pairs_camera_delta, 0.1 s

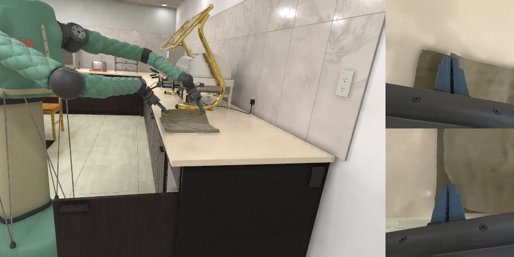R -176 -120 1458, 62 60 51, 39 34 -86, 2. L 60 -123 1532, 48 84 24, 27 12 -96, 2. Camera 1248, 8 -96 -28

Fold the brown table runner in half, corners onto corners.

R: position x=-2 y=+3 z=+3 rotation rx=-0.1 ry=-0.1 rz=+0.0 grip=-1 | L: position x=-1 y=+3 z=+3 rotation rx=-0.1 ry=+0.0 rz=+0.0 grip=-1
